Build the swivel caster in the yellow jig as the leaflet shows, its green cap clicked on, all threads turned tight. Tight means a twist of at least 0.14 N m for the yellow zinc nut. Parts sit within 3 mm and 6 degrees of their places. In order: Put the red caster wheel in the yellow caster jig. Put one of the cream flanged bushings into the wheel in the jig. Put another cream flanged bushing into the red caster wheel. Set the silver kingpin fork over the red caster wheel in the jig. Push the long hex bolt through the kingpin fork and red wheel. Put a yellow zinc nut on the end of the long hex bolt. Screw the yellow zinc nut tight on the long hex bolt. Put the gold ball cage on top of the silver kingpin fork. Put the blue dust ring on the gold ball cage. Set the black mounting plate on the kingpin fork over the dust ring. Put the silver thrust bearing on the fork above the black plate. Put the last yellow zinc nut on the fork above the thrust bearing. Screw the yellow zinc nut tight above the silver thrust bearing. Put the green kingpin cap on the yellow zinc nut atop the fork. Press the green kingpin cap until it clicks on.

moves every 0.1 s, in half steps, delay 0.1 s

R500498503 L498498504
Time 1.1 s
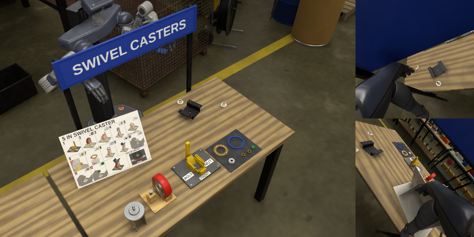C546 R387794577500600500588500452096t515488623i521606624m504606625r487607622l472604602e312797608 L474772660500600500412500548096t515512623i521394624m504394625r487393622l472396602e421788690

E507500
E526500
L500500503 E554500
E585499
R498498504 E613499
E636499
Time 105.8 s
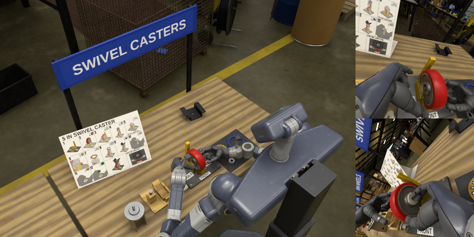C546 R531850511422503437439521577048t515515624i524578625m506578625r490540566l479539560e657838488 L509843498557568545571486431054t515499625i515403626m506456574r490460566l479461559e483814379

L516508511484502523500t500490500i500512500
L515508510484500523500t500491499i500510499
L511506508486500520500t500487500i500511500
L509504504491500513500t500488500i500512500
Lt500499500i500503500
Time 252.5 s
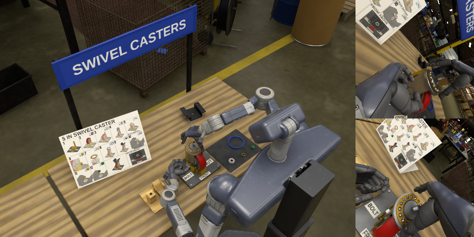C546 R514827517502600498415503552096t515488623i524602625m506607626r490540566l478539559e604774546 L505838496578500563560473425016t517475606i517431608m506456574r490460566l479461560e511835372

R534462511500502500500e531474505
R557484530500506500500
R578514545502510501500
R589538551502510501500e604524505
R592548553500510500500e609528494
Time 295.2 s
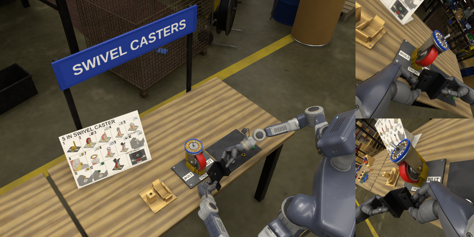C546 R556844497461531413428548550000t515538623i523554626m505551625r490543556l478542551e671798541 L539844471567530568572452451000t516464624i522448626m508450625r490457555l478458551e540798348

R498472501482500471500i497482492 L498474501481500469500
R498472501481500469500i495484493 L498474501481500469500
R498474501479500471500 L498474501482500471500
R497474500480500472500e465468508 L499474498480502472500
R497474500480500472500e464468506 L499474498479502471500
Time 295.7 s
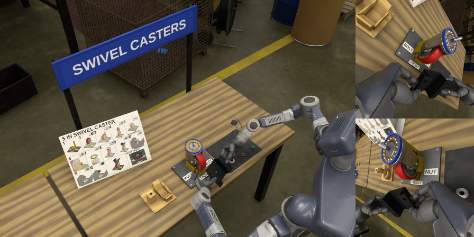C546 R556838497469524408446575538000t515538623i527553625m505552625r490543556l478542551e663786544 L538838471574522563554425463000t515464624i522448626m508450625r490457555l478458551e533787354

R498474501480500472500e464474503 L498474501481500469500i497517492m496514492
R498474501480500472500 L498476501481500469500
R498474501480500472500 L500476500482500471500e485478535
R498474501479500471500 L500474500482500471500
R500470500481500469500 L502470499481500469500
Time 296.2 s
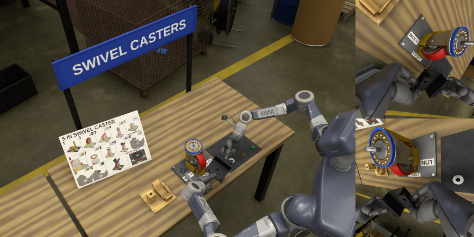C546 R555831498474514404470593521000t515538623i527553625m505552625r490543556l478542551e654780545 L537831472579511560530407479000t515463624i523448626m508449625r490457555l478458551e530780362

R502454496480500472500i493484492 L503454497481502469500e491488527
R507430489482500474500e482484499 L507430492482502471500e495492519
R512416486484502477500e492492499 L511414488484502477500e498494507
R514414486487502480500i498482492e500490500 L513412487487502480500e498492507
R514424489487500484500e497490500 L513426487492504483500e498494507
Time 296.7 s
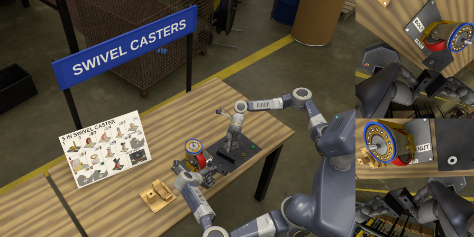C546 R557810495475504403496600505000t513538623i520554625m505553625r490543556l478542551e650775545 L539810469581501558504400496000t515463624i523448626m508449625r490457555l478458551e528777365

R511444491491500489500e493498501 L508444491494502489500e498500510
R506466495495500494500e496510498 L503466495497502493500e498500507
L502484496499500496500e498498507
Rt502528487i500481491m500485491
hold
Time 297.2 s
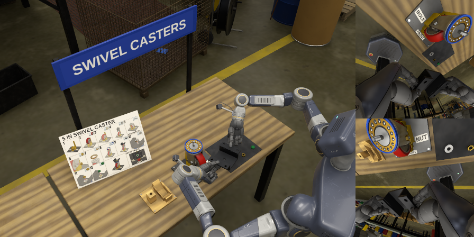C546 R557804494475502403501600502000t513538623i520554625m505553625r490543556l478542551e650775545 L540804469582499557499400499000t515463624i523448626m508449625r490457555l478458551e528776365

R503496497 Lt503469485m497515491
R503496497i496484492
Li497515493m497516490
L503500497
Lm498515491
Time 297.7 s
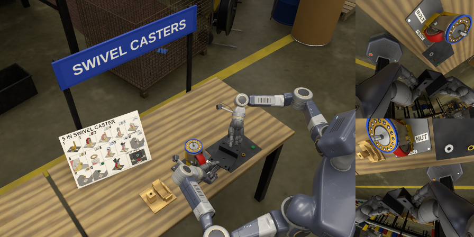C546 R557804494475502403501600502000t513538623i523552625m506553625r490543556l478542551e650775544 L540805468582499558499400499000t514463623i525449626m507448625r490457555l478458551e528776365

Li496513495
hold
Li495512495m497517490
hold
B506504495
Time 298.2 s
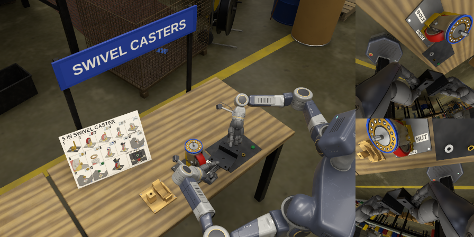C546 R557804494475502403501600502000t513538623i523552625m506553625r490543556l478542551e650775545 L540805468582499558499400499000t514463623i525449626m506448625r490457555l478458551e528776365

Lt504469485i495513494m498516491 B515510487
Rt503529486i497485493 B526516478
B535522471
R493500498 Li496515493 B543527465
Ri493487494 L497500497m497517490 B548529461
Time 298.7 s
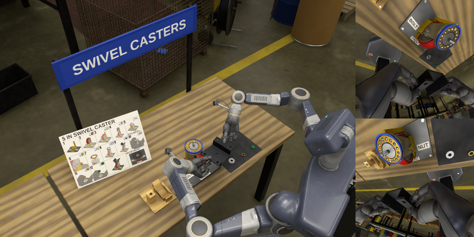C546 R547804503466502406501600502000t514537624i528551625m507553625r490543556l478542551e643775545 L527805479587499550499400499000t514463623i524449626m507448625r490457555l478458551e506776378

B550530459
R507496498499502501500 Lt505469485i495512495 B549530459
R507496498t504529486i496485492 B546529461
B541525465
Ri499483492 Li496516493 B534521471
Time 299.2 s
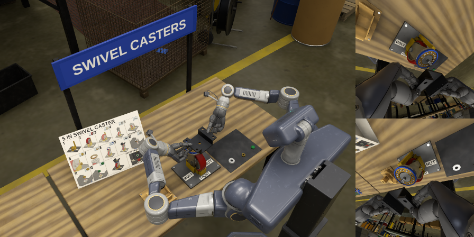C546 R530804520452501413501600501000t513538623i518553625m506553625r490543556l478542551e633775547 L507805500593499536499400499000t515463623i524447626m507448625r490457555l478458551e471776402

B525516479
Ri502482492 B515510487
Li492511496
hold
Ri496486494 Lt505469485i493512494
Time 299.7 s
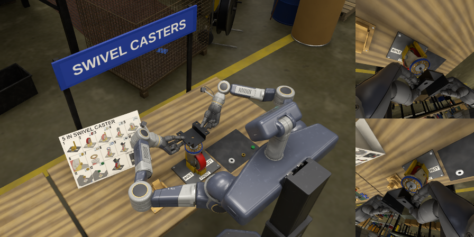C546 R527804525448501415501600501000t514538624i526552625m507553625r490543556l478542551e630775548 L503804506595499532499400499000t514463623i524448626m507447625r490457555l478458551e462776410

Lt506470485i495516493
hold
hold
Li493512494
hold
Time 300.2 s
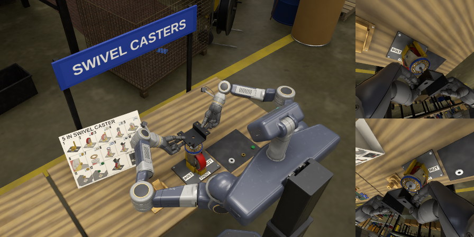C546 R526804526448501415501600501000t514538623i523553625m507553625r490543556l478542551e630775548 L502805506595499532499400500000t515463624i528449626m507448625r490457555l478458551e462776410

hold
Li493515493
R503500500498500499500i496485492m498484491 L503500500498500499500
R504508501495502497500 L502506504495502497500
R506514502493502495500 L504514505493504495500i495518492
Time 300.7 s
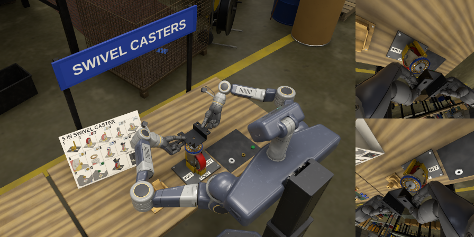C546 R527805526447501415502600499000t514538623i518553625m507553625r490543556l478542551e630776548 L502806507595499531498400501000t515462623i523447626m507448625r490457555l478458551e462776412

R506520502494502498500i501482491 L505520503495502497500
R506522499 L503522500
R504512498
Ri498485493 L502500497i494516493
hold
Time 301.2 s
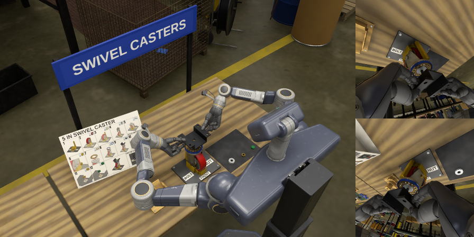C546 R527809527447499415503600497000t515538624i524552625m507553625r490543556l478542551e630779548 L503810507595498531497400504000t515463623i526448626m507448625r490457555l478458551e462779413

Ri496487494
Ri495489495 Lt506470485i493514494
hold
Rt504529486i496487494
hold
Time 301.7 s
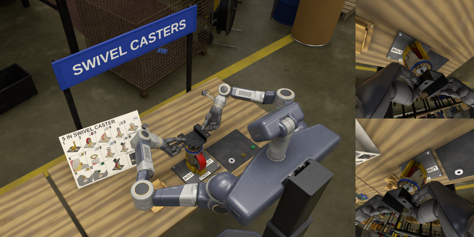C546 R527809527447499416503600497000t514538623i524552625m507553625r490543556l478542551e630779548 L503810507595498531497400504000t516463623i529449626m507448625r490457555l478458551e462779414

hold
R502500497500500497500 L501500498500500497500
R500502497 L501504498i491515493
R500504497498500496500 L502506497500500497500
R501506496 L502506497500500497500
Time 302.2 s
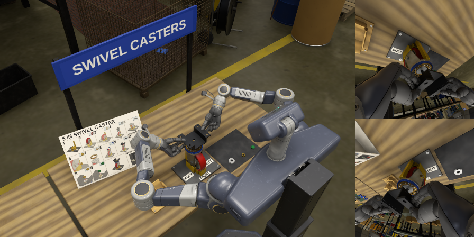C546 R527810527447500416506600496000t514538623i523553625m507553625r490543556l478542551e629779548 L503811507595496530495400505000t516463623i526448626m507448625r490457555l478458551e463780414

R502506497 L502506497500500497500t506470485i492517492m498517491
R502506497 L504508498
R501508498 L504508498
R501508498 L501506498m499515491
L501502498
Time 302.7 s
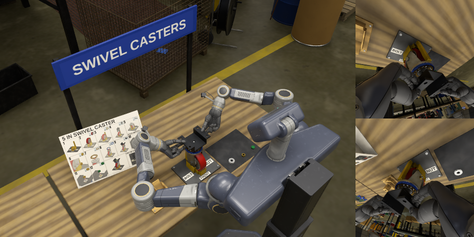C546 R527813527447500415506600496000t514538623i523553625m507553625r490543556l478542551e629781548 L502814507595496530494400505000t516463623i527449626m506448626r490457555l478458551e463782414

hold
L504498498m497516491
hold
Rt505529486i497486494m497483490
Li492517492m496517490
R502504497 L502502497
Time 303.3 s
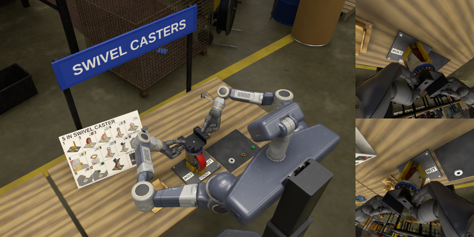C546 R527813527446500416506600496000t515538623i524553625m507553625r490543556l478542551e629781548 L503814507595496530494400505000t516463623i526448626m508448625r490457555l478458551e463782414

R502514497 L502514497
R502520497e496506499 L504520498t507470485i494519491e501506506
R502520497502500501500 L504520498502500501500
R502516497 L502516497
R501512496 L502512497
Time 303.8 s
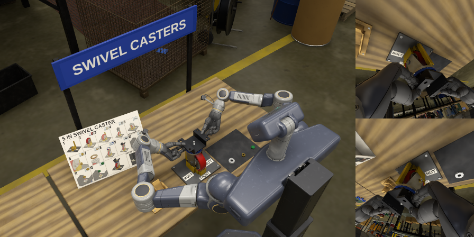C546 R527818527446500416506600496000t515538623i524553625m508553625r490543556l478542551e629783548 L503819507595496530494400504000t516463623i524448626m507448625r490457555l478458551e463784414

R501508496 L501506498
L503502500
R501500498
hold
L501500498t506469485i495517492m497516491
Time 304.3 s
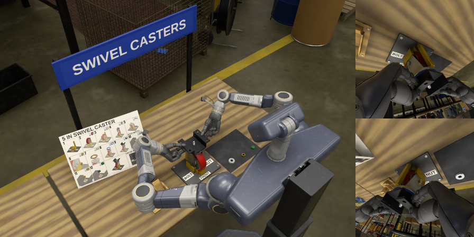C546 R527820526446500416505600496000t515538623i524552625m508553625r490543556l478542551e629784547 L503820507595496530495400504000t516464624i524449626m507449625r490457555l478458551e463785414

hold
hold
Rt504521491i498491496m498487493 L501500498t504477491i495511495m498511494
Rt501506498i499497499m499496498 Lt501493498i498503499m499503499
Rt500499500i500501500m499501500 Lt500501500i500499500m500499500
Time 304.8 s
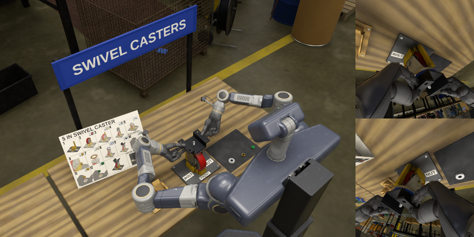C546 R527820526446500416506600496001t515537624i524552625m509553625r490543556l478542551e629784547 L503821507595496530495400504001t515465624i524449626m508449625r490457555l478458551e463785414

Rt499498500i500502500m499502500 Lt500502500i501497500m500497500
Rt500497500i500503500m500503500 Lt501502500i500496500m500496500
Rt500496500i500505500m500505500 Lt501503500i500494500m500495500
Rt500490500i500512499m500514499r500500503l500499501 Lt500511500i500486500m500486500r500501502l500501501
Rt500493501i500512500m499511500r500498506l501498505 Lt500509500i500487500m499488500r500502506l501502505
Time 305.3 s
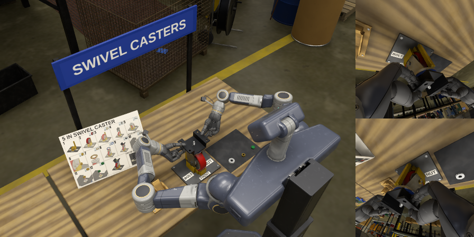C546 R527820526446500416505600496014t515531624i524559625m508561625r490543557l478542551e629784547 L503821507595496530494400504014t516470624i525442626m508441625r490457556l478458551e463785414

Ri499508500m498507500r500499504l500498504 Lt499504500i499491500r500504506l500502504
Rr500498506l501499506 Lt500499500r500502506l501502506
Lr500501504
Rr500498503l501499504 Lr500499504l501501504
Rr500500502l500500502 Lr500500502
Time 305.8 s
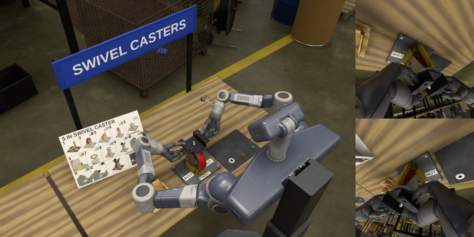C546 R527820526446500416506600496026t515527625i523567625m506568625r490540565l479539558e629784548 L503821507595496530494400504026t515474624i524433626m506433625r490460564l479461558e463785414

Rl500500501 Lr500500502
Rr500500501
hold
hold
R501500498
hold
R501500498
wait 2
R513498519 L483500493
R530498538 L464500485502500501500t500504500i500495500m500496500
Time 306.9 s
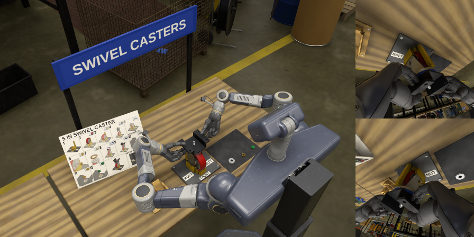C546 R527820527447500415506600496026t515527625i523567625m506568625r490540566l478539559e629784547 L502821507595496530494400504026t515474624i524433626m506433625r490460566l479461559e463785414

R552492541502500501500e532492496 L460500480513496506500t500512500i500487500m500487500
R568488535508498503500t500496499i500504500m500503500e546484493 L467500477524494514500t500520500i500479500m500480500
R566498517528490509500t500489499i500511500m500511500e554484489 L481496475538490522500t500518500m500483500
R553514498551482518500t500489500e552478488 L491494474548488529500m500490500
R539524486561478521500 L494496474552486531500e520532409
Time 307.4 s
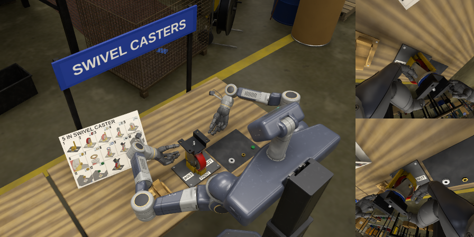C546 R542820536450510414500599511038t515521624i523574625m506574625r490540566l478539559e642780545 L494821502593501536508402481065t515493624i524413626m507413625r490460566l479461559e464788398

R531526483564478520500m500502500 L496496475554486531500i500499500e529540413
R527526482563478522500 L498496479554486531500
R527528482561478521500 L501498484552486531500
R530530482561476521500 L504498491552486531500
R531530480560472520500 L507500497553488529500e562582460
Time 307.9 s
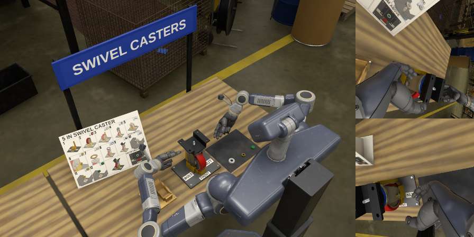C546 R551830531462552423473573563048t515515625i523578625m506578625r490540566l478539559e657776538 L492820497587506550539430440070t515496624i524411626m507411625r490460566l479461559e476804377

R529528479557468516500 L509500501553488529500
R527530479555462512500e528490481 L510500502552486531500e545554492
R527532479553456508500 L512502504550486530500e597598501
R527532479549454503500 L512502504545488526500
R527532479547452499500 L522500513532492517500
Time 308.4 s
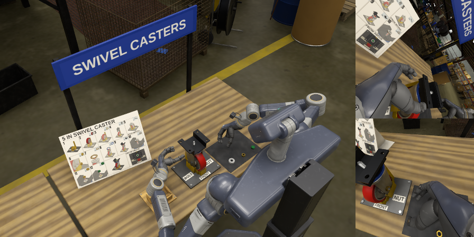C546 R559839527478583449440530574048t515515625i523578625m506578625r490540566l478539559e665774533 L494820498578502562561479424070t515496624i524411626m507411625r490460566l479461559e500830374

R527532479548450497500 L530500521513496509500
R527532479547448496500 L521500515
R526534477545450495500
R525544478544452496500
R524552480538458497500
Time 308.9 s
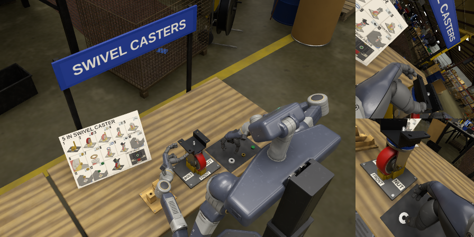C546 R567850523497599484410505544048t515515625i523578625m506578625r490540566l478539559e667776532 L498820502576500565564491424070t515496624i524411626m507411625r490460566l479461559e504834377

R518554488524474497500
R508548496510488500500
R503530500504496501500
hold
hold
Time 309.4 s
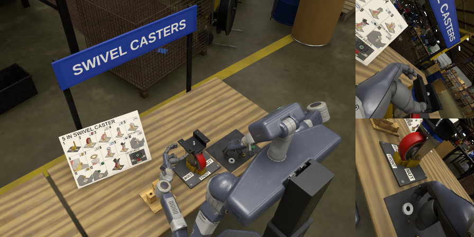C546 R570861521500600500404500528048t515515625i523578625m506578625r490540566l478539559e669785529 L499820502576500564564490424070t515496624i524411626m507411625r490460566l479461559e504833377

hold
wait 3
L500500497
hold
hold
hold
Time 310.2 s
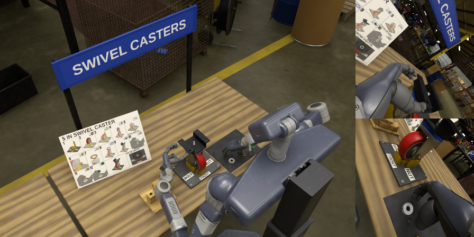C546 R570861521500600500404500528048t515515625i523578625m506578625r490540566l478539559e669785529 L498821502576500564564490424070t515496624i524411626m507411625r490460566l479461559e504834377

R500512497
R498526499
R500528500
R501522498
R501514498
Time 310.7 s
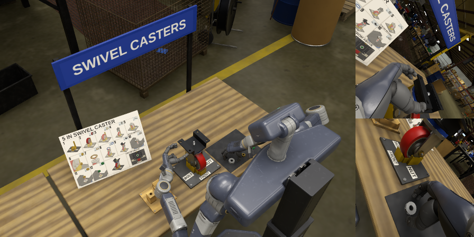C546 R570867521500600500404500528048t514515625i523578625m506578625r490540566l478539559e668790528 L498821502576500564564490424070t515496624i524411626m507411625r490460566l479461559e504834377

hold
hold
Rt501505500i500496500m500496500
R503502500500500500500t501506500m500495500
Ri500496500
R501502498500500500500t501506500i500496500m500495500
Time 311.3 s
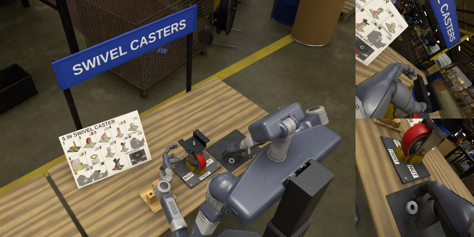C546 R570867521500600500404500528043t514516625i523574625m506574625r490540566l478539559e668790528 L498820502576500564564491424070t515496624i524411626m507411625r490460566l479461559e504834377

Ri500496500m500495500
Rt501506499i500496500m500495500 L500500500
Ri500496500m500495500
Rt501507499i500496500m500495500
Rt500505500i500496500m500495500
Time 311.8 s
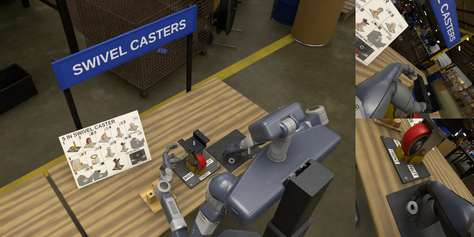C546 R570867521500600500404500528031t515522624i523568625m506568625r490540566l478539559e668790528 L498821502576500564564490424070t515496624i524411626m507411625r490460566l479461559e504834377

R503500500i500496500m500495500
Rt500498500i500496500m500499500
Rt500503500i500499500m500498499
Rt501509498i500498499m500496498r500500498l500500498
Rt501516497i499496499m500494498r500500497l501500497
R501498498m500494498
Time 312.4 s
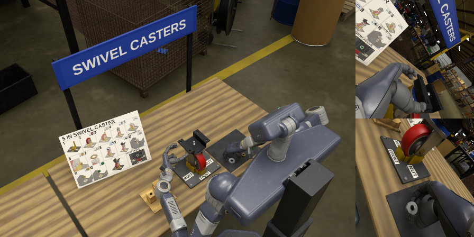C546 R570867521500600500404500528029t515522624i524566625m506566625r490540565l478539558e668790528 L498821502576500564564490424070t515496624i524411626m507411625r490460566l479461559e504834377

R500488500t501515497i499494499m500493498r500500497l501501497e496482509
R500474500i499493498m500492497r500500497e495472511
R500466497l500500498
R501466496r500500497l500500498
R501476498
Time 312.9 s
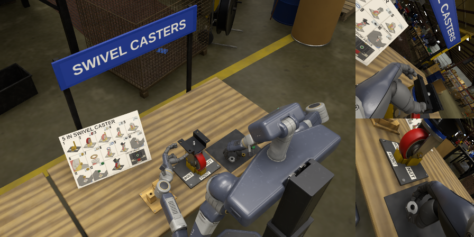C546 R570862521500600500404500528027t515524624i523566625m507566625r490540561l479540555e668784530 L498821502576500564564490424070t515496624i524411626m507411625r490460566l479461559e504834377

Rr500501497l500501498
hold
hold
Rr500501499l500501498
R500494497
R497472498
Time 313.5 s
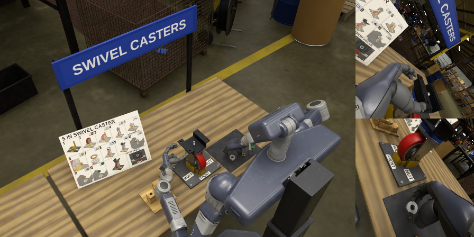C546 R570860522500600500404500528027t515524624i523566625m507566625r490541557l478541551e668782530 L498821502576500564564490424070t515496624i524411626m507411625r490460566l479461559e504834377

R494444498r500501499
R491414499500502500500
R490392498
R488384496500502500500
R483382496e501440488
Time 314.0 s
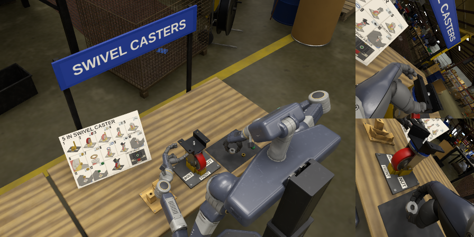C546 R568839522500600500404500529027t515524624i523566625m507566625r490542556l478542551e665760531 L498821502576500564564490424070t515496624i524411626m507411625r490460566l479461559e504834377

R479384495500502500500e501490496
R470388494500504500500e481518521
R446400494500508500500e432532555
R422418492498512499500e387530575
R399448491498514499500e355520572
